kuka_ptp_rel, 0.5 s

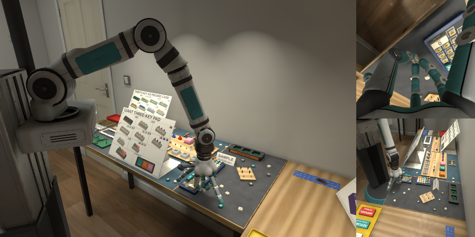R joints 9 60 98 0 22 -42, 567 -81 48, 0 0 -100, 85 53 0, 15, tips 0 -15 146, 110 -36 132, 9 12 146, -10 13 146, -108 -35 133. Torso joints 872. Base. Camera 255 -787 644, 26 90 -34, 96 -29 -2

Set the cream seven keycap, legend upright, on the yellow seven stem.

PTP_REL {A1 -1.31, A2 -1.55, A3 1.21, A4 0.00, A5 0.34, A6 1.31}
GRIP(14.1)
